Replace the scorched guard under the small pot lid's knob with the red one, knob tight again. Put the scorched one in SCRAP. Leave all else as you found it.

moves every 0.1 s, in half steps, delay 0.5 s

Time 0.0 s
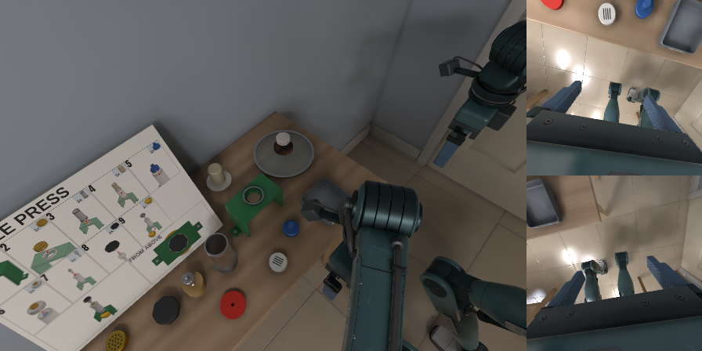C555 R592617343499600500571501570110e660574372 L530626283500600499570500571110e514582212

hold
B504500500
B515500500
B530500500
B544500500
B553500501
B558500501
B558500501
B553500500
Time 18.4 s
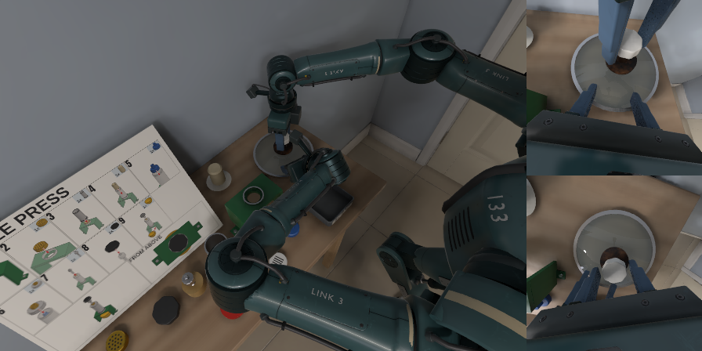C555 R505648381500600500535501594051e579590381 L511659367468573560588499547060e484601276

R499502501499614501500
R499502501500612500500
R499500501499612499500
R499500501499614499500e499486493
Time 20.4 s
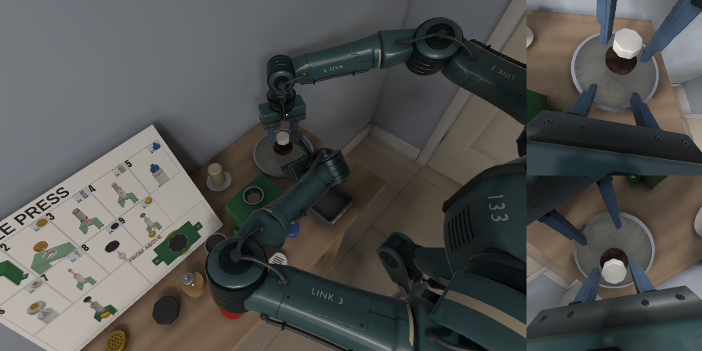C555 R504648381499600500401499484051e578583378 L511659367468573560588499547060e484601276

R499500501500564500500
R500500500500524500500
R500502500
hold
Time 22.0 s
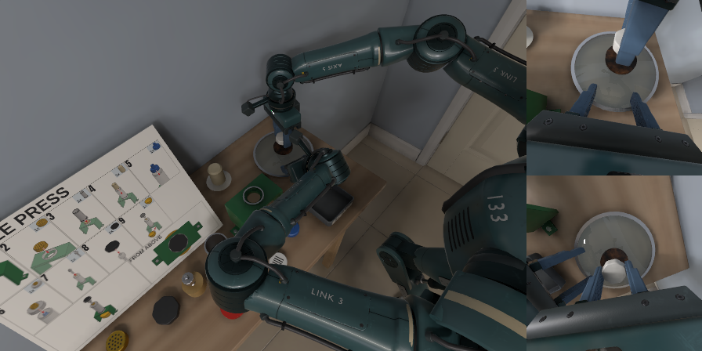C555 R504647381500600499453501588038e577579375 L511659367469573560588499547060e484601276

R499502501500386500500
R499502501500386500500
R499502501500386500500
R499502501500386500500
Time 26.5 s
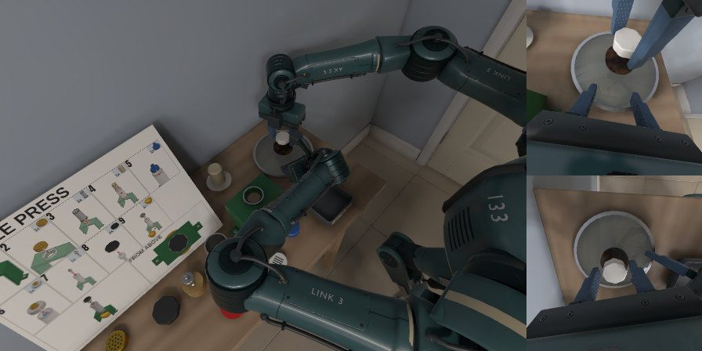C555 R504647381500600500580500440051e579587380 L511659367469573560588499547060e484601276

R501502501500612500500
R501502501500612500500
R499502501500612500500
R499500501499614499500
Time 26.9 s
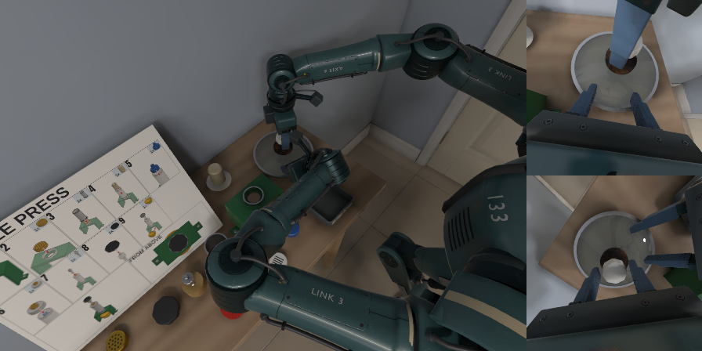C555 R504647381499600500509500400051e579586379 L511659367468573560588499547060e484601276

R501502501499614499500
R500502500500612500500e498484491
R500502500501612499500
R499500501501614499500
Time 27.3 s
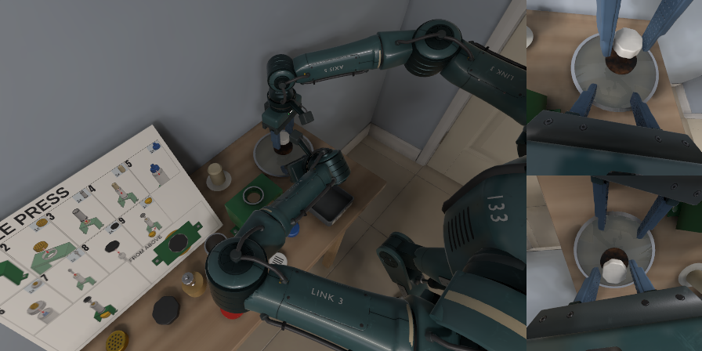C555 R504647381499600500431500427051e579584379 L511659367469573560588499547060e484601276

R499502501500614500500
R499502501500612500500
R500500500500586500500
R500500500500542500500
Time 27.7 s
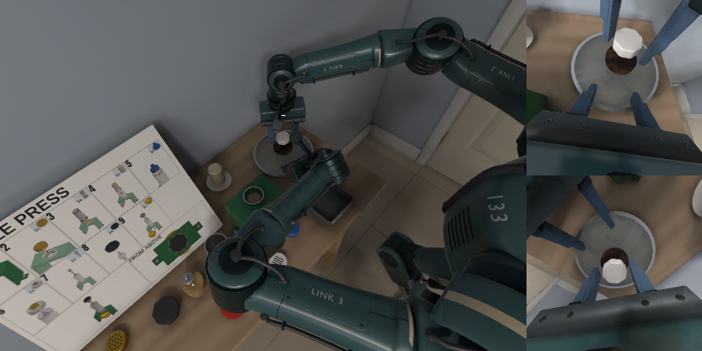C555 R504648381500600499400500503051e578582377 L511659367468573560588499547060e484601276

hold
hold
R499502501500500500460
R499502501500500500460
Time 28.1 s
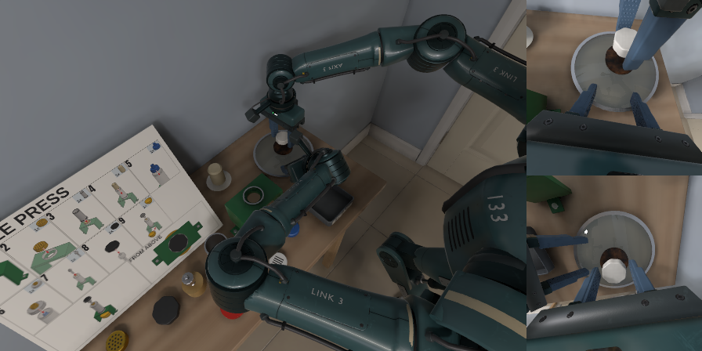C555 R504647381500600500436500577051e577580375 L511659367468573560588499547060e484601276

R499502501500500500460
R500502500499500499462
R500502500499492499500
R499502501500454500500
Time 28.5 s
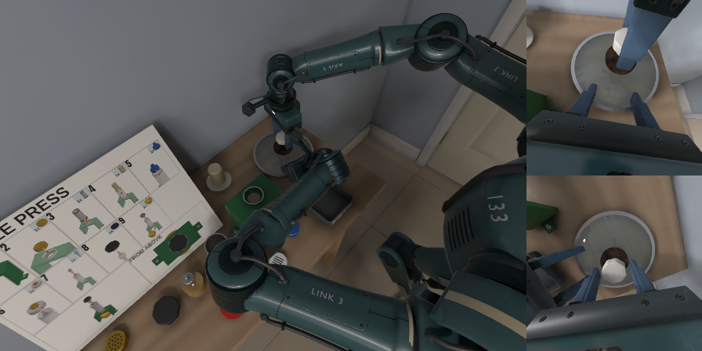C555 R504647381500600500452500588051e578579375 L511659367469573560588499547060e484601276

R499502501500412500500
R499502501499390499500
R499502501499388499500
R499502501499386499500
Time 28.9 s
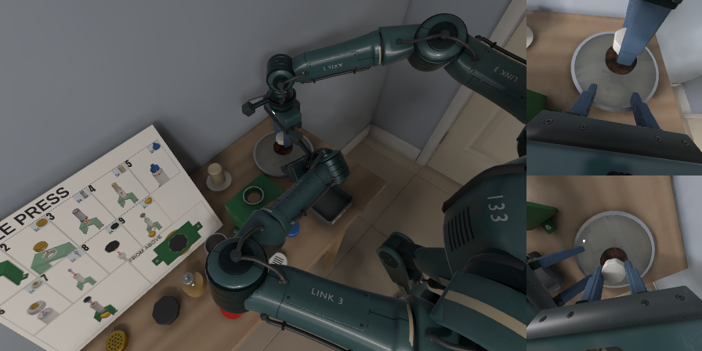C555 R504647381500600500452500588037e577579375 L511659367469573560588499547060e484601276

R499502501499388499500
R499502501499388499500
R499502501499388499500
R499502501499386499500
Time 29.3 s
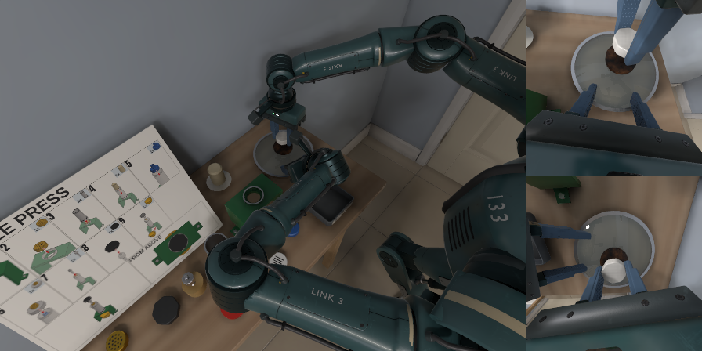C555 R504647381500600500413500550037e578581376 L511659367468573560588499547060e484601276

R499502501499386499500e500504500
R499502501500386500500
R499502501500388500500
R499502501500388500500
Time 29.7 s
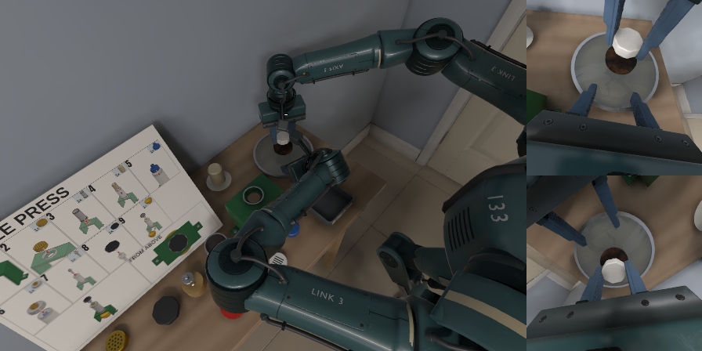C555 R504647381500600500405500468037e578583378 L511659367468573560588499547060e484601276

R499502501500386500500
R499502501500386500500
R499502501500388500500
R499502501500388500500
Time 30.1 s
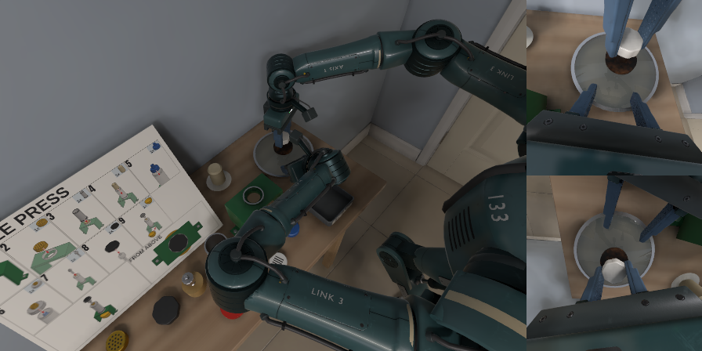C555 R504647381499600500461499408037e579584379 L511659367469573560588499547060e484601276

R499502501500388500500
R499502501500388500500
R499502501500386500500
R499502501500386500500
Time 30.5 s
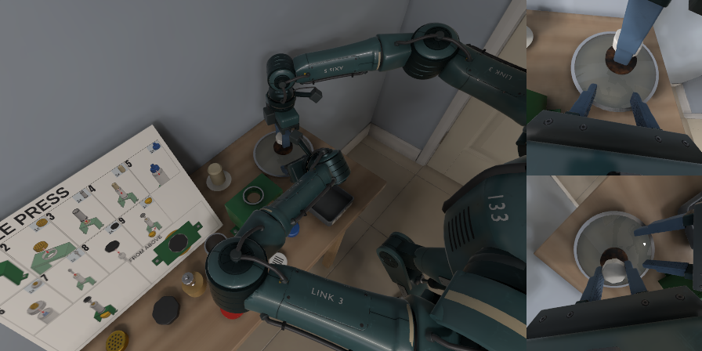C555 R504647381499600500543500410037e579586380 L511659367469573560588499547060e484601276

R499502501500386500500
R499502501500388500500e499500499
R499502501500388500500
R499502501500386500500
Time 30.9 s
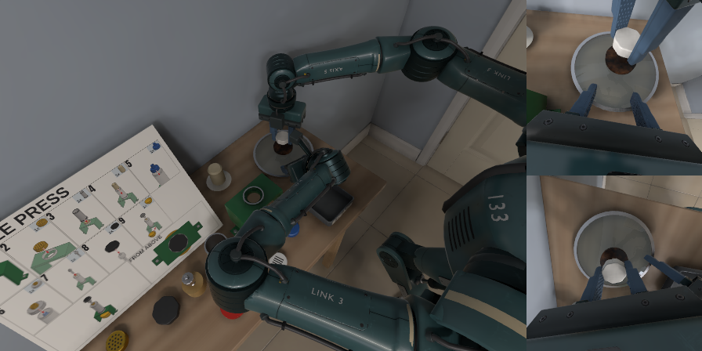C555 R504647381499600499596500472037e579588380 L511659367468573560588499547060e484601276

R500502503500396500500
R500502503500434500500
R499502501500476500500
hold
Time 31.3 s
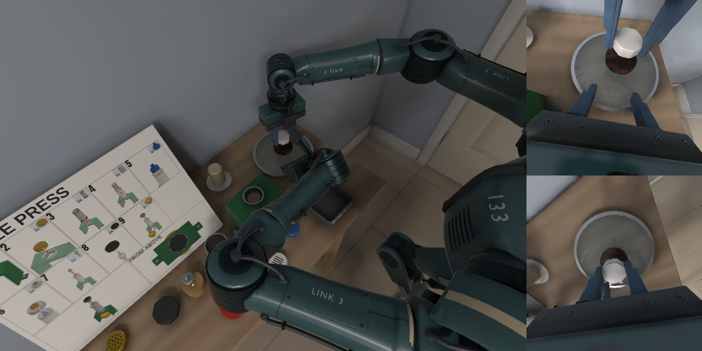C555 R504647381500600499585501553037e579589381 L511659367468573560588499547060e484601276

hold
R499502501500500500514
hold
hold
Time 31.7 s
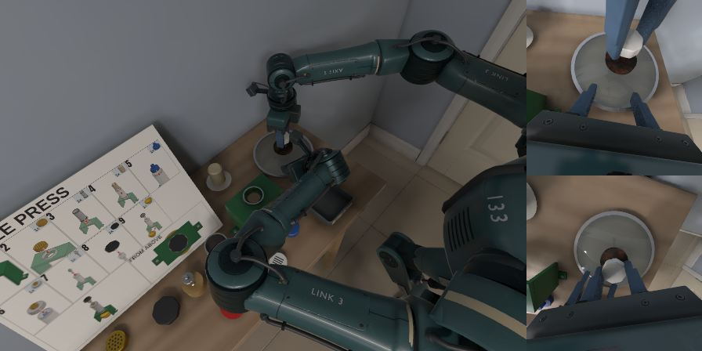C555 R504647381500600499531501595037e579590381 L511659367469573560588499547060e484601276

hold
R500502500500526500500
R499502501500572500500
R499500501500604500500
